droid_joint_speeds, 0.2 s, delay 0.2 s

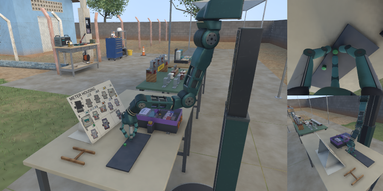R joints -33 9 90 -20 -64 -147, 445 194 23, 0 0 -100, -100 -6 0, 26, tips 0 -22 153, 18 11 152, -18 11 152. Torso joints 795. Base. Camera 7 1110 646, 34 -88 -34, -93 -36 0

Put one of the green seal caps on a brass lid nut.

[0.00, 0.00, -0.01, 0.00, 0.00, 0.00, 1.00, 0.000, 0.005, 0.004, -0.025, -0.010, 0.000, 0.007, -0.006, 0.000, 0.000, 0.000, 0.000, 0.00]
